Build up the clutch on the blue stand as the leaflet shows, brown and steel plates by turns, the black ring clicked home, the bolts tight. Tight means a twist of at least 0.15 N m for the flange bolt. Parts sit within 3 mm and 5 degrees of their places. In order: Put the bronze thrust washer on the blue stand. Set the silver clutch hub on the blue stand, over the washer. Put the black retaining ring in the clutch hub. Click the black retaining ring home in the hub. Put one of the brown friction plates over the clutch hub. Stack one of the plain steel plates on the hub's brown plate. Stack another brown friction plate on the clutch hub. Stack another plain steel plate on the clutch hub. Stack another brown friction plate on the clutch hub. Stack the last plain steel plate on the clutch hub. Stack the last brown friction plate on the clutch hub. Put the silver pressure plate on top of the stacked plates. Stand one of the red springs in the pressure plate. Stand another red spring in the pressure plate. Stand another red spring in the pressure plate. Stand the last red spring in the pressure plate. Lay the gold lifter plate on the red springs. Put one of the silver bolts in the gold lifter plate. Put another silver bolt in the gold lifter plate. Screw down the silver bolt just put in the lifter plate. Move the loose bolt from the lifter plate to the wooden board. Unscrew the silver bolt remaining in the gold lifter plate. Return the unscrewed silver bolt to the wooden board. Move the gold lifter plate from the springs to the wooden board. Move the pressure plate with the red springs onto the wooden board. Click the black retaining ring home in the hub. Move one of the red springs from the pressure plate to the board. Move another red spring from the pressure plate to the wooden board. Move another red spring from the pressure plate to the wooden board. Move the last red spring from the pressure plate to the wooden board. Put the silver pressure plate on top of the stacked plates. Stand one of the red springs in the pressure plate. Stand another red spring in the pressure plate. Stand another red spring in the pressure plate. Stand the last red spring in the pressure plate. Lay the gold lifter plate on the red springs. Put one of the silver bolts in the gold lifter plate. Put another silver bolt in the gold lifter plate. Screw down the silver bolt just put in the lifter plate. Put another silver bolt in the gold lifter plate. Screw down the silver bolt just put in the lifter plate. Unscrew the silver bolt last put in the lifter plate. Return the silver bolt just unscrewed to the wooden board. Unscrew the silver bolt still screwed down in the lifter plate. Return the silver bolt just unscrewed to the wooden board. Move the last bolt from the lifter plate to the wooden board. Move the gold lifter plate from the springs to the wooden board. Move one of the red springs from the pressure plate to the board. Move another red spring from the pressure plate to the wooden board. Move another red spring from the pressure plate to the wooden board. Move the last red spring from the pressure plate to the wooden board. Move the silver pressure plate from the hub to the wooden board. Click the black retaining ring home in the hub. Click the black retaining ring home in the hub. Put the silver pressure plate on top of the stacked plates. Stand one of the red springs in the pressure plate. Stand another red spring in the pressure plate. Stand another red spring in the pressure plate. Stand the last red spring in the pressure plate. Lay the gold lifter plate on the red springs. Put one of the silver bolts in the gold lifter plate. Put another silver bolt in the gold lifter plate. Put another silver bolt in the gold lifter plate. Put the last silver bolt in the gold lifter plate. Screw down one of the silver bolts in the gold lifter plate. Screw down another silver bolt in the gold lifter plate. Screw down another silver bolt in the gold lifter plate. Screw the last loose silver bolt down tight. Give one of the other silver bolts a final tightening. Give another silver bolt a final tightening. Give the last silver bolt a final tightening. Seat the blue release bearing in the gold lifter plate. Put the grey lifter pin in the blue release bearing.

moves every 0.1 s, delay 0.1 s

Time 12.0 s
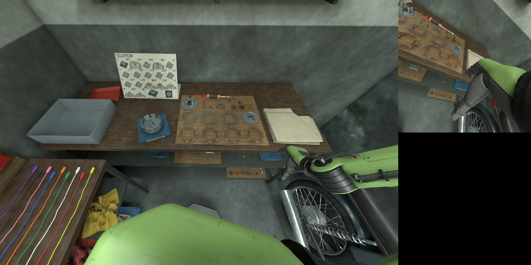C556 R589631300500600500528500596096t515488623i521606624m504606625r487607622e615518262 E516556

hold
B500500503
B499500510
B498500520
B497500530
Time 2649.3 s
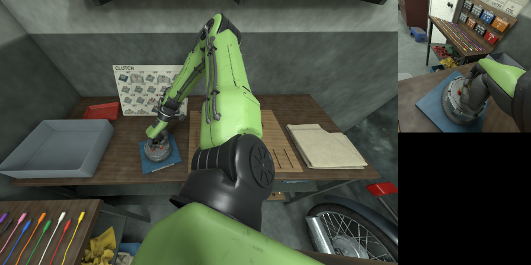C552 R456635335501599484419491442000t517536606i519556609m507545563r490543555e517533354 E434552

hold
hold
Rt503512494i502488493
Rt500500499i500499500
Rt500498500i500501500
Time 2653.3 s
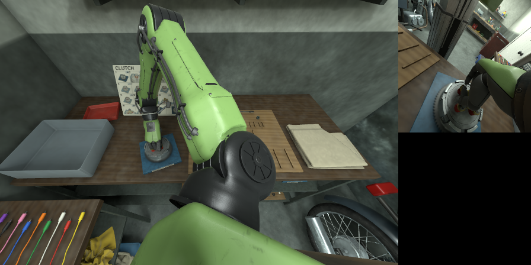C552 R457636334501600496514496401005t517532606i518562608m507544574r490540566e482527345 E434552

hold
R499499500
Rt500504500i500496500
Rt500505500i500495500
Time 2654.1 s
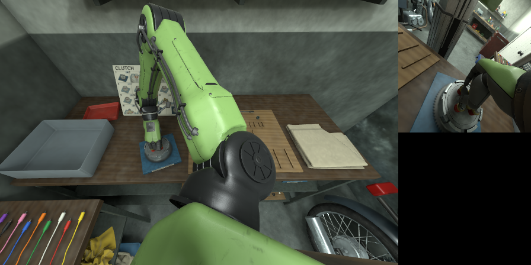C552 R457635334501600496513496401000t517536607i519557609m507544574r490540566e482527345 E434552

Rt502510493i502490492m500500498r500500498
Rt503519488i504484486m500500497r500500497
Rt503521487i504481485
Rt503522486i505479484m500500497r500500497
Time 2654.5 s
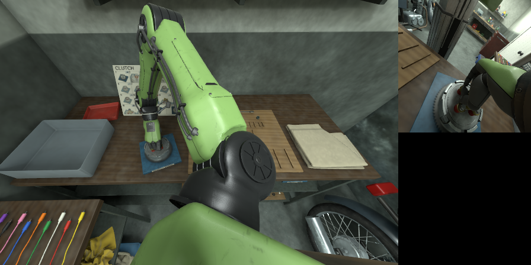C552 R457636334501600496513496401000t517535606i519556608m507544572r490540564e482527345 E434552

Rm500500497r500500497
Rm500500497
Rm500500497r500500497
hold
Rm500500497r500501497
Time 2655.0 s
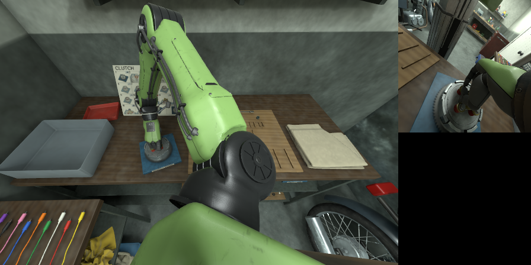C552 R457635334501600496513496401000t517536606i519556609m507544568r490540560e482527345 E434552

hold
Rm500500497r500501498
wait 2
Rm500501499r500501499
hold
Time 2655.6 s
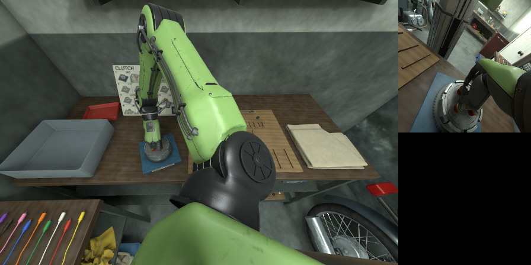C552 R457635334501600496513496401000t517536606i519556609m507544563r490542556e482527345 E434552

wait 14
R500500500501502500500
R500500500501504500500
R500500500501504500500
R500500500501504500500
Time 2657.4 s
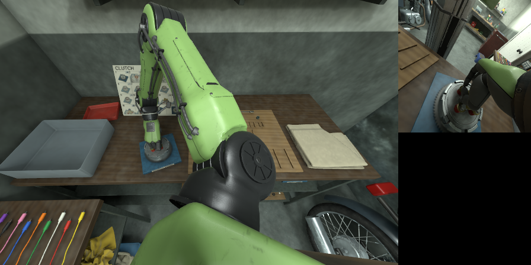C552 R457635334500600497510497401000t517536606i519556609m507545563r490543556e482526345 E434552

R500500501501504500500
R499500501501504500500
R499500500501504500500
R500500501501504500500
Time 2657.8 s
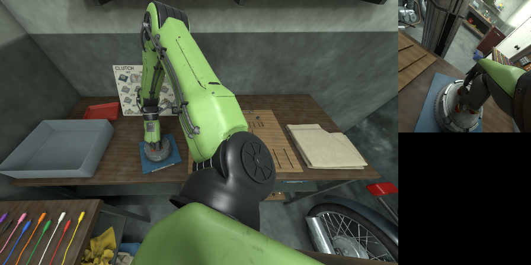C552 R457635334500600498505498400000t517536606i519556609m507545563r490543556e484526346 E434552

R500500501501504500500
R499500501501505500500
R499500501501505501500
R499500501500504501500
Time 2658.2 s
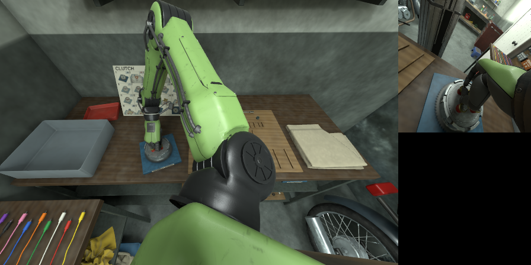C552 R457636334500600499498499400000t516536607i519556609m507545563r490543556e486526346 E434552

hold
hold
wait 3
Rt502512493i502488492
Rt500501500i500499500
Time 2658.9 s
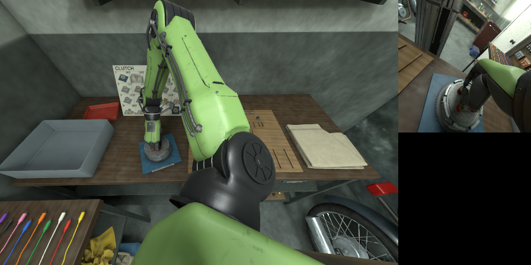C552 R457635334500600499496499400000t516536607i519556609m507545563r490543556e487526347 E434552

Rt500498500i500501500
Rt499497500i498503500
Rt499495500i499504500
Rt500497500i499504500
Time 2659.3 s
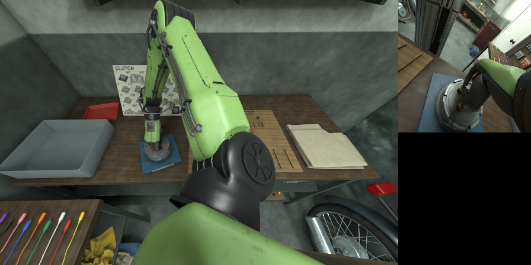C552 R457635334499600499496499400002t516534607i519557609m507545563r490543556e488526347 E434552

Rm500499505r500499504
Rt501501500i499502499m500499506r500498506
Rt501501500i500501499m499500506r500498508
Ri500500499m499500506
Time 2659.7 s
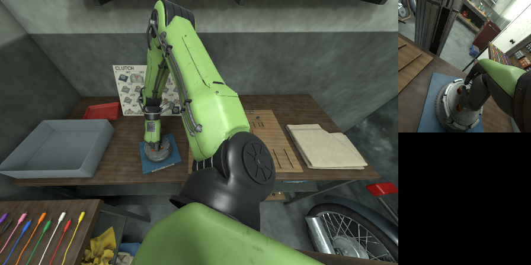C552 R457635334499600499496499400006t516532607i518561609m507544567r490541559e488526347 E434552

Rm500500505r500500504
Rm500499504
Rm500500502
Rr500500501
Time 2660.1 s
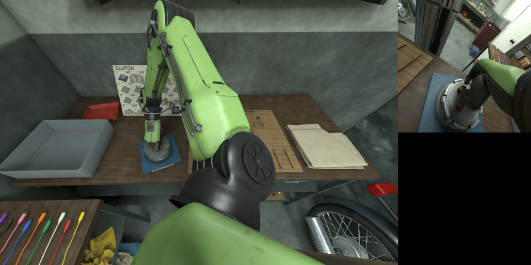C552 R457635334500600499496499400005t517532607i518562608m506543574r490540565e488526347 E434552

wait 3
R500501499500496499500
R499501499500493499500
R499501499499491499500
R500500499499491500500
